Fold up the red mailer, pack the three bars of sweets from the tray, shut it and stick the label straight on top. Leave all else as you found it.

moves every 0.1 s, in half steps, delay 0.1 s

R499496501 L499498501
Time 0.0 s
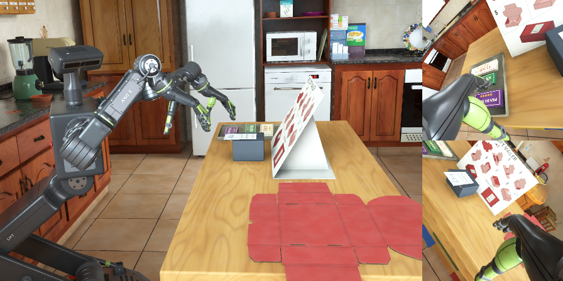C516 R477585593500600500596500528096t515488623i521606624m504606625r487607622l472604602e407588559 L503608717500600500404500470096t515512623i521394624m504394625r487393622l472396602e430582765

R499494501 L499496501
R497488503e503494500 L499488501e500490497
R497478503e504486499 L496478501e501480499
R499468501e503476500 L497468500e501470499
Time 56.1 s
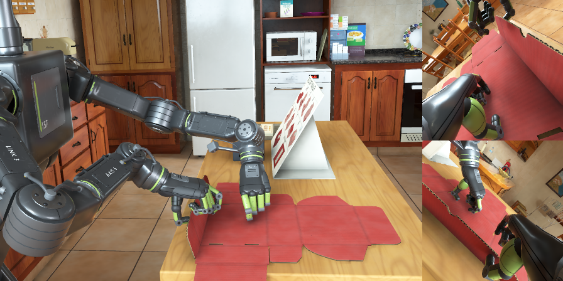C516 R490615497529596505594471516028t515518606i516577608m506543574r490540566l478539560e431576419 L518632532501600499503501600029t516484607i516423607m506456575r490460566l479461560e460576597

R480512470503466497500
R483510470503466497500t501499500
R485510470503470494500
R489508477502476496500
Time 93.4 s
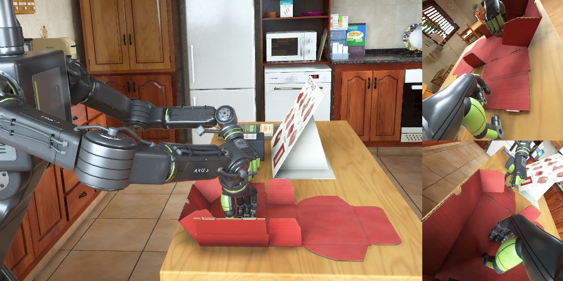C516 R509626512500600499519501598032t518522624i521568624m504570624r488572622l472574609e454559438 L517630590505599488459512590029t515484607i516423608m506456575r490460566l479461560e436583632

L501506499
L501508499
L501508499
L501510499t501500500
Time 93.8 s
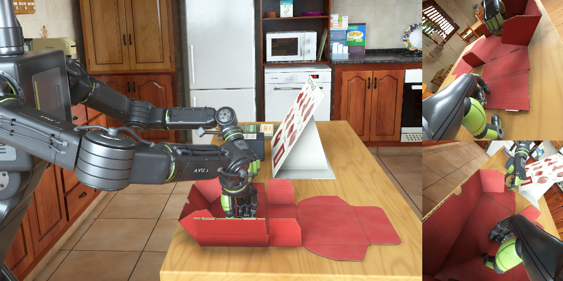C516 R509626512500600499519501598032t518522624i521568624m504570624r488572622l472574609e454559438 L517631590505599488459513590029t515484607i516423608m506456575r490460566l479461560e436583632

L501500499
hold
hold
hold
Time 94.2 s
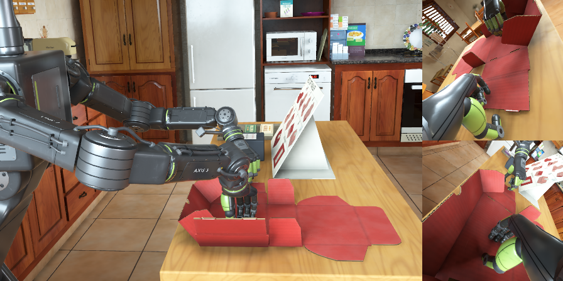C516 R509626512500600499519501598032t517522624i521568624m504570624r488572622l472574609e454559438 L517631590505599489459512590029t516483607i516423608m506456575r490460566l479461560e436583632

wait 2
L499502484t499500500
L498504469
L498502474
L500500489
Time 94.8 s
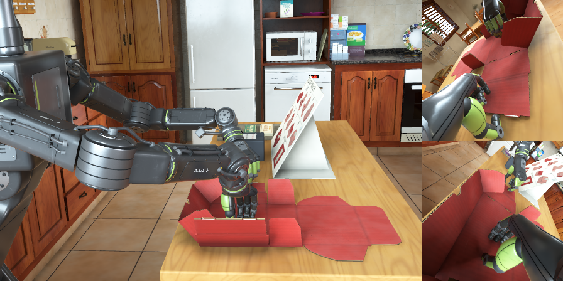C516 R509626512501600499519501598032t517522624i521568624m504570624r488572622l472574609e454559438 L517631587505599489459512590029t515484607i516423608m506456575r490460566l479461560e436584631

Rt498505500 Lt502499500
hold
Ri500502501 Lt503498499
hold
Lt503498499
L500498489t503498499
Rt498505500m500501501 L500496489497500500500
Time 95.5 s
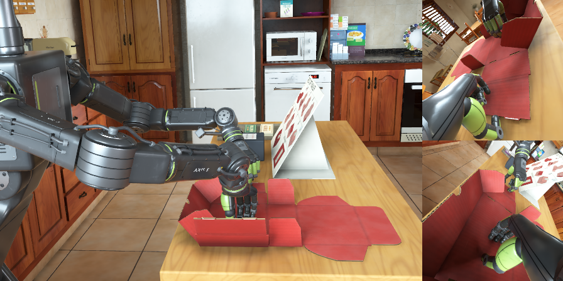C516 R509626512501600499519501598032t517521624i521567625m504570624r488572622l472574609e454559438 L517631587505599489459512591030t515484607i516423608m506456575r490460566l479461560e436584631

Rt498504500 L500496486t504498499
Ri500504501 L500494486496498498500t504497499
Rt498503500 L500490486t504497498
L499486484496500498500
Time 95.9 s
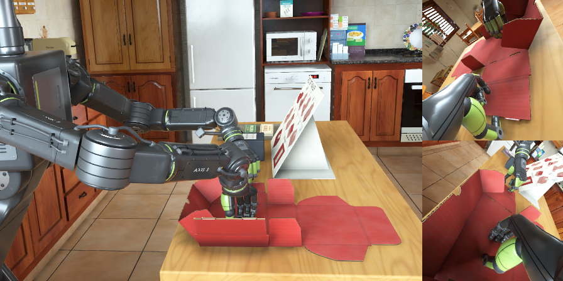C516 R509626513500600499519501598032t517521624i521566625m504570625r488572622l472574609e454559438 L517631587505599488459513590030t515485608i516423608m506456575r490460566l479461560e436584631

L499482484493500498500t505496498
Rt498503500 L498478483489500497500t505496497
L499474482486500494500
L499474479486500494500t505495497
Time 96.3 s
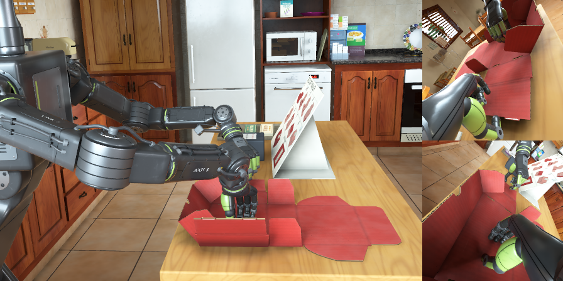C516 R509626513501600499519501598032t517521624i520566625m504569625r488572622l472574609e454559438 L517627586507598484460518590030t515485608i516423608m506456575r490460566l479461560e435584632

Rt498504500 L498472474483500494500
L497472470483500494500
L497474467483498494500t504497498
L497480467485498495500
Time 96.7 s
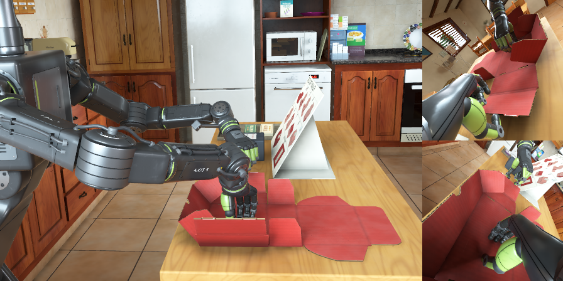C516 R509626513501600499519501598032t517521624i520566625m504569625r488572622l472574609e454559438 L517620585512596474461529587028t516482606i516423608m506456575r490460566l479461560e433584634

L499492476489500497500
L500504489t503501500
Rt498504500i501503500 L502516511506500503500t502502500
Rt498505500 L506526530514500509500t501503501
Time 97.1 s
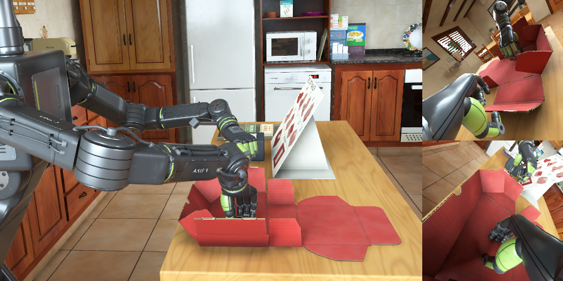C516 R509626512501600500519500598032t517521624i520567625m504570625r488572622l472574609e454560438 L517616581515593467462536585025t518479605i516423608m506456575r490460566l479461560e432585634

Ri500502500 L506538533518498511500t501503500
Rt498508499i500499500m500499500 L505548526520498509500t498503501
Rt499511499i500498500m500498500 L503550509518500508500t497502501
Ri500497500 L503542494515500505500
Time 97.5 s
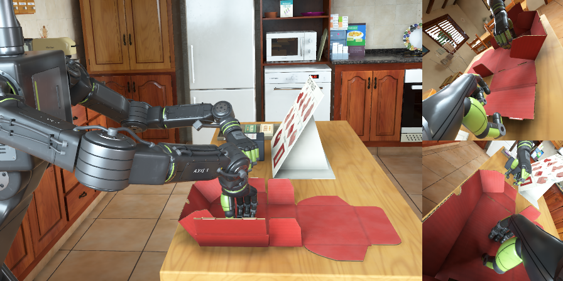C516 R509626512501600499519501598033t517522624i521568625m504571625r488572622l472574609e454559438 L517624588509597478460523589028t519482606i516423608m506456575r490460566l479461560e434584633

L502524479508500503500
Rt498510499i500498500 L498508469t499500500
Rt498507499i500499500m500501500 L498494469499500499500
Rt498506500i500501500 L498486474493500496500
